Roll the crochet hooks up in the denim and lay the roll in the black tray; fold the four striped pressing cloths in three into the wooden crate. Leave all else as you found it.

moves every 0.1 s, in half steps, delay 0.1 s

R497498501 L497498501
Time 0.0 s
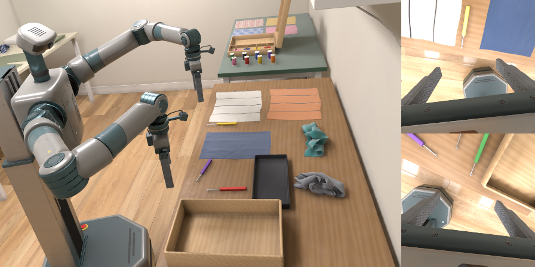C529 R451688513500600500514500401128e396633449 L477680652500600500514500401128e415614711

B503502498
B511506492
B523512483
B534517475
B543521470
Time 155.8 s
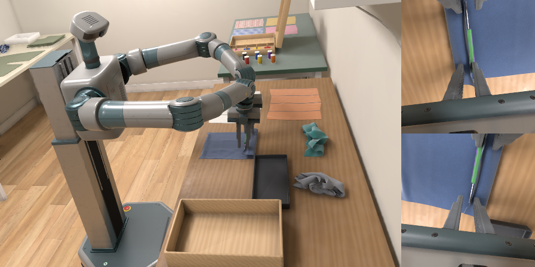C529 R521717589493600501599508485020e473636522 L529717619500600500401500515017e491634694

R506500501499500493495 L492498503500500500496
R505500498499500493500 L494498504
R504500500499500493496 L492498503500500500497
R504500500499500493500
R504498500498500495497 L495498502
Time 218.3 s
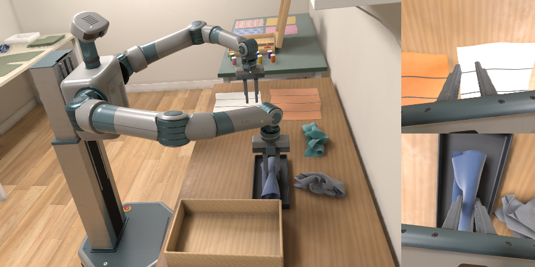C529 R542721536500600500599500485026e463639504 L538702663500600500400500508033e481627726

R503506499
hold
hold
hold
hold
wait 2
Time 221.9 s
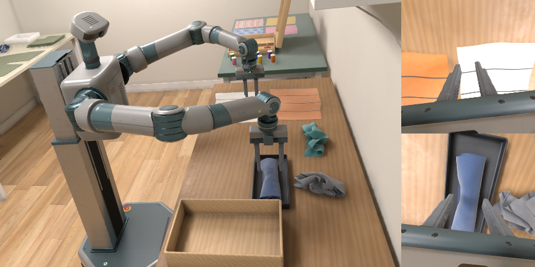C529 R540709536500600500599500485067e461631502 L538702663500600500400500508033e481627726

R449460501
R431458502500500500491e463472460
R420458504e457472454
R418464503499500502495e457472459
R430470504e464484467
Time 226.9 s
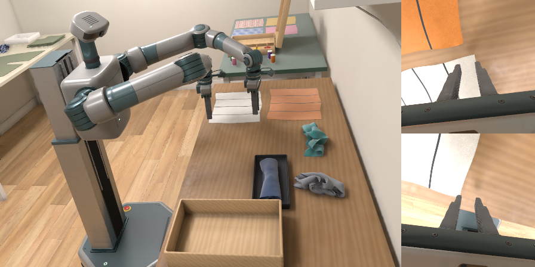C529 R486713659500600499495499400032e476620580 L542715658500600499476499403033e485631719

R506522540503514499500 L497516497501488498500
R505520533503512499500 L497514497501490498500
R503514523e498514525 L497510497
R500510515501506498500 L498506499500494500500
R499504508 L498502499
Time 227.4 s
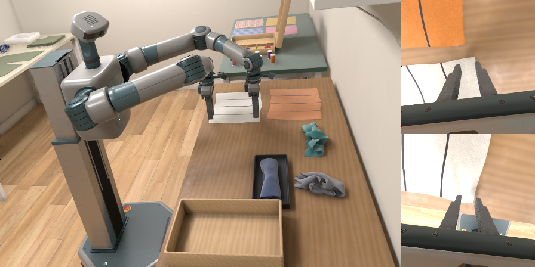C529 R488718667500600500486500401032e476624587 L542718658500600500484500401033e485633719

R497500503500502500500
hold
R499498497
hold
hold
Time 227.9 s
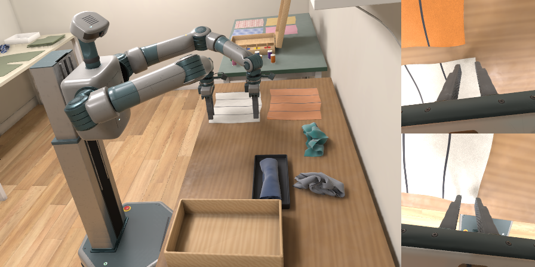C529 R488719668500600500485500401032e476624588 L542719658500600500485500401033e485633719

R496504494 L497502497
R495510491 L497508492
R495516487 L496516489e507510485
R497518488 L497518488e507512485
R498518490 L495518491e506510487
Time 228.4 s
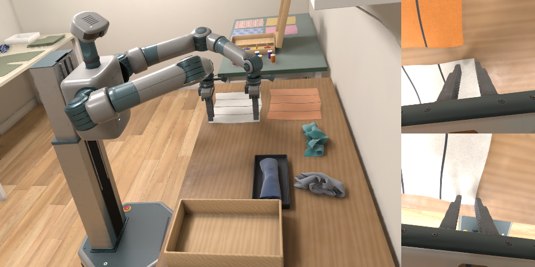C529 R488722666500600500485500401032e476625587 L542721657500600500485500401033e486634718

R498514495 L496516494
R496512498 L496514498
R496510498 L498510499
R496508498 L498508499
R499506497
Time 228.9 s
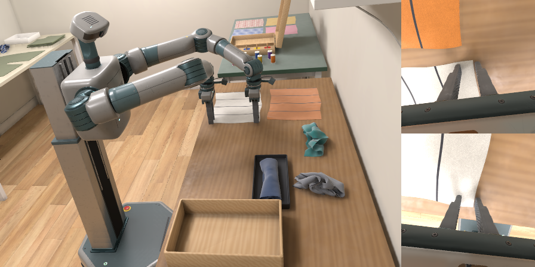C529 R487724666500600500485500401031e476627587 L542724656500600500485500401033e486635717

hold
hold
R498506499500500500496 L498506499500500500495
hold
L497506501
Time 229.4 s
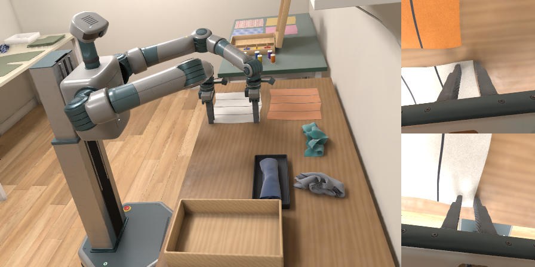C529 R488724666500600501485501401027e477627586 L542724656501600500485500401028e486635717

hold
R498506499497500501497 L498506499497502501496
L497506501
R499506502498500499495 L498506504499500502496
R498506504
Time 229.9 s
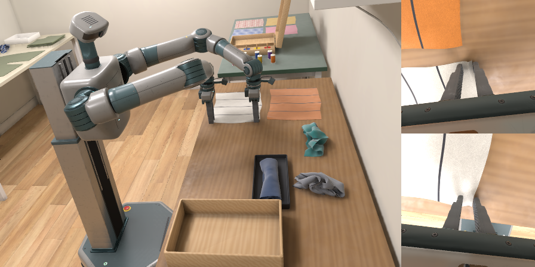C529 R488724666500600501484501401020e476627587 L542724657500600500485500401020e486635718

R500506504498500499496 L498508505499500502496
R499506506 L499508508
R499506506499500502497 L499508508500500500496
R499506506500500500500 L500508511500500500500
R499506506500500500497 L499508508500500500497
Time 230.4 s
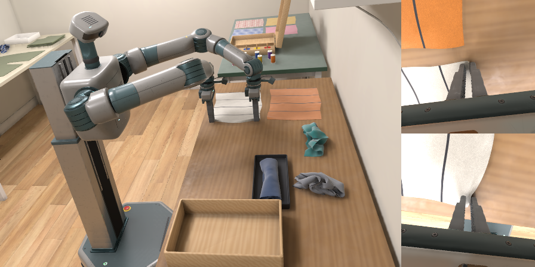C529 R488724668500600500485500401012e476628588 L542724658500600500485500401012e486635718

R499506506 L498508510
R500506504500500500497 L499508508499500502497
R498506504
R499506502500500500503 L498508504500500500504
L498508504
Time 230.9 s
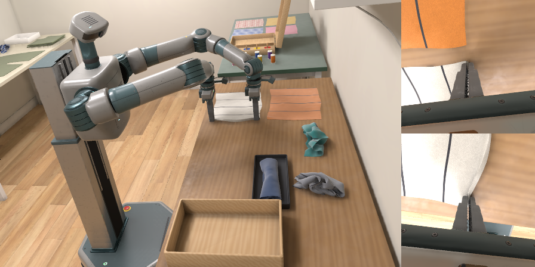C529 R488724669500600500485500401005e476628589 L542724659500600499485499401005e485636719

R497506501500500500495 L498508504502500501495
hold
hold
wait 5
R497500501 L497500503
R497492501 L498492504
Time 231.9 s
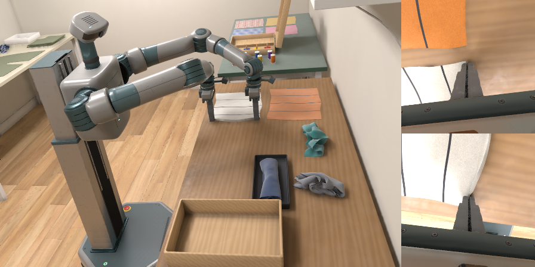C529 R488724669500600500485500401002e476628590 L542724659500600500485500401003e485636719

R497476501 L498478505
R497460501e496474500 L498462504
R498446499 L497446503
R498442499 L497440501
R498442499 L499440502e496472500
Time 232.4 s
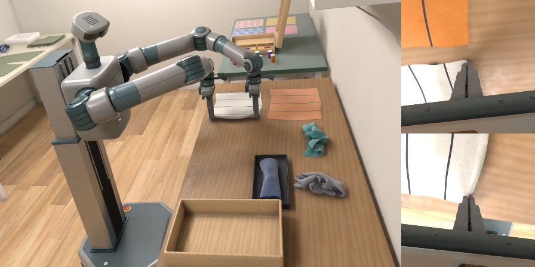C529 R488719670500600500485500401002e475624589 L542719660500600500485500401003e484633720

R499444497 L499444502e496472498
R498446495500498500500 L497446501500498500500e497472497
R495446491500496500500 L494446499500496500500
R492446483500492500500 L490444498500492500500
R489442475500488500500 L488442497500488500500
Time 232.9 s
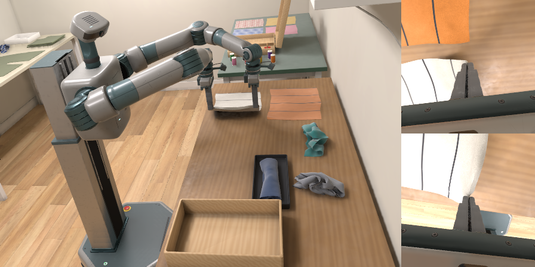C529 R488706669500600501486501401002e474616587 L542706661500600499486500401003e483625721

R487440466500484500500 L484440497500484500500
R487438461499482502500 L481436498500480500500
R485438454497478501500 L477436497500478500500
R484436451497476501500e493464451 L477434497500476500500e488462501
R482436446500474500500e493464447 L476436496499474502500
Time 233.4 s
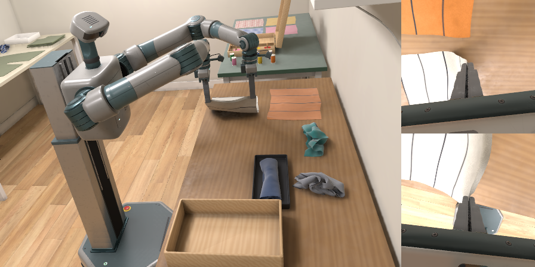C529 R486692661500600500500500400002e473608577 L539692660501600499500499400003e480617723

R481434445500474500500e492466444 L475434498501474503500
R480438443500472500500e493472442 L473438497501472503500
R481440444499472502500e491474446 L473440497500472500500
R482444446499474502500e491478446 L476444496500474500500
R482446448499474502500 L476446496500474500500
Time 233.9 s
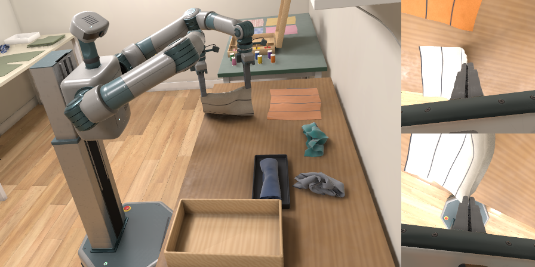C529 R482679649500600501520501402002e471600564 L534679660500600499521499402003e477609725

R483452451498476499500 L477450497500476500500
R485458454498478499500 L479456497500478500500
R487464459500482500500 L481462498500482500500
R489470466499484502500 L484470497499484502500
R490478474499488502500 L488476497500488500500
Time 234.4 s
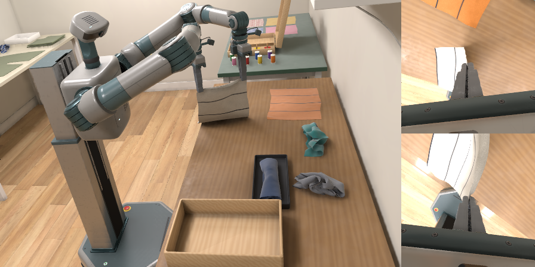C529 R480669639500600500536500407002e469597554 L529669660500600499537499407003e474604725

R492484483500492500500 L490484498502492501500
hold
L496496498500498500500
R497498497
hold
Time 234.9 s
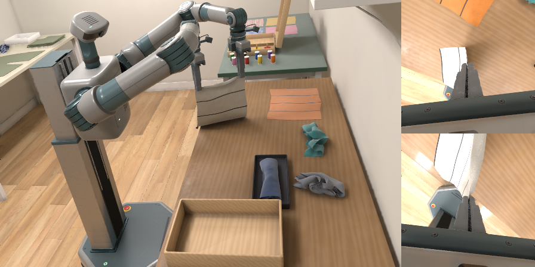C529 R479667637500600500541500409002e469596552 L528667659500600499541500409003e474603725

hold
hold
hold
hold
R497498497
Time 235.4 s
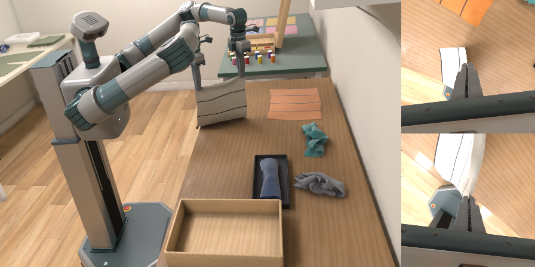C529 R479667636500600500541500409002e469596552 L528667659500600499541499409003e474603725

hold
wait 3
R496496498 L496494498
R496488498e502490501 L496486498e502488495
R496476498e502478501 L496474498e502476495
R497460497e502464501 L496460498e502462495
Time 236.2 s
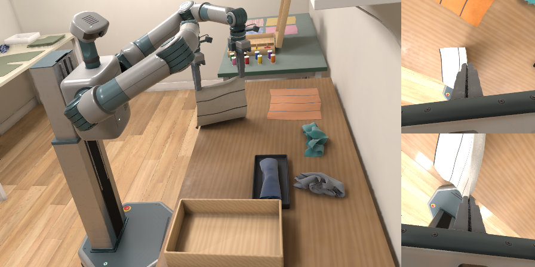C529 R479666636500600500541500409002e469594552 L528666660500600499541499409003e474600725

R497450497e502456501 L496448498e503456493
R499438497e499450502 L497436497e503448493
R498436499e499448502 L499434497e503448493
R498440499e501452503 L499440497e503450493
R496450498e504456502 L496450498e504454495
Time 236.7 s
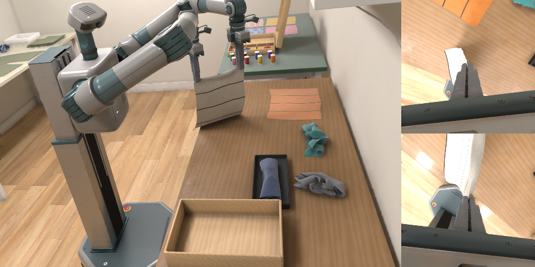C529 R479654636500600500541500409002e468583552 L528654659500600499541499409003e473589725

R496448498e502454501 L496448498e504452495
R496450498e502454501 L496448498e504454495
R496450498e502456501 L498450499e504456495
R497450497e502458501 L496450498e504456495
R497452497e504458502 L498452499e504456495
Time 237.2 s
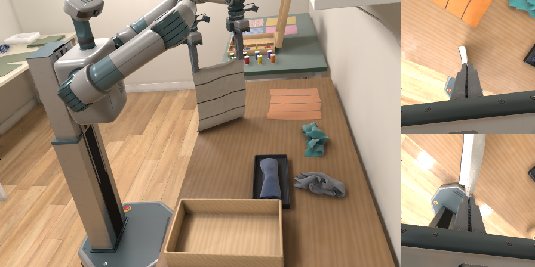C529 R479643636500600500541500409002e468572552 L528643660500600499541499409003e473578725

R499450497e504456502 L497450497e504454495
R498448499e504454502 L497448497e505452494
R496446498e502452501 L496446498e504452495
R496448498e502454501 L496446498e504452495
R496450498e502454501 L496448498e504454495
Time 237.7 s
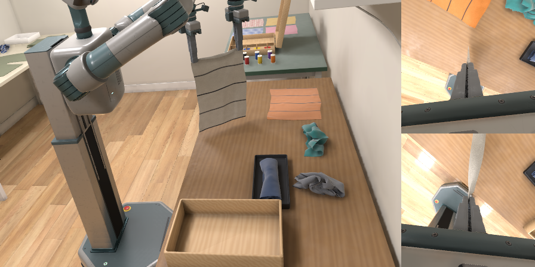C529 R479632636500600500541500409002e468561552 L528632660500600499541499409003e473567725

R497450497e504456502 L496448498e505454494
R497454497e504458500 L499454497e504456495
R497464497e506464501 L499464497e506462496
R496478498e505478502 L496478498
L496490498
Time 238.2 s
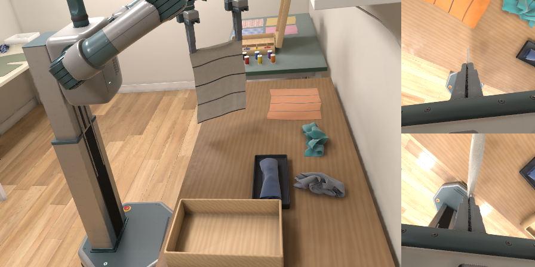C529 R479622636500600500541500409002e469551552 L528622659500600499541499409003e474557725

hold
hold
hold
hold
hold
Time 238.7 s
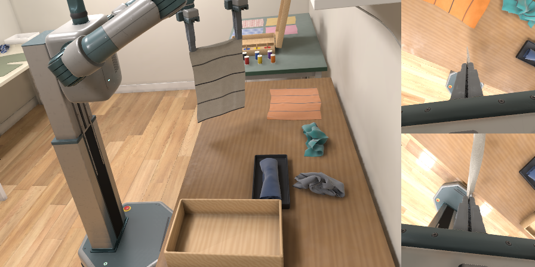C529 R479622636500600500541500409002e469551552 L528622660500600499541499409003e474557725

hold
hold
hold
hold
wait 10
B501498498
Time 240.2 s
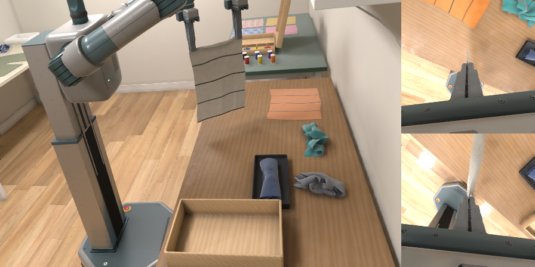C529 R479622636500600500541500409002e469551552 L528622660500600499541499409003e473557725

B504492490
B509482477
B515471462
B520460450
B523452440
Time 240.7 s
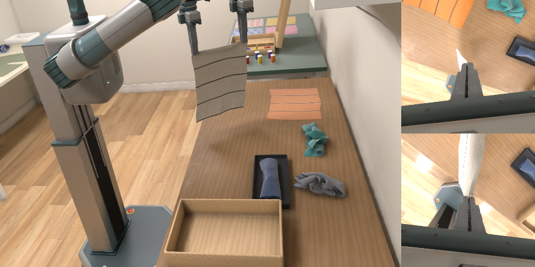C529 R484622612500600500531500405002e465551528 L536622630500600498531499405003e488557700

B525446432
B526442427
B527440425
B527441425
B526444428
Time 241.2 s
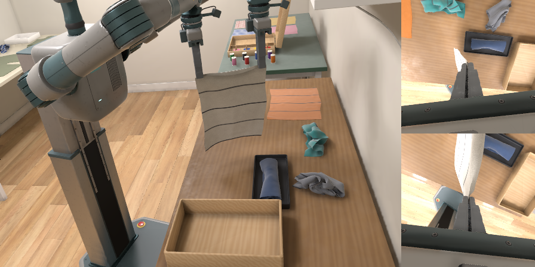C529 R485622547500600500505500400002e445551472 L540622551500600499505499400003e513557632

B523449435
B520456444
B517464455
B513475467
B507486481
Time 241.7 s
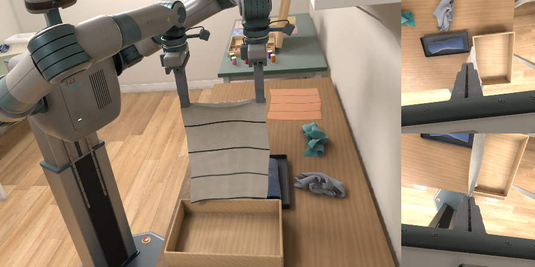C529 R474622501500600501485501401002e421551436 L529622494500600500486500401003e518557580

R505500509497500501500
R504500511
hold
R498498499
hold
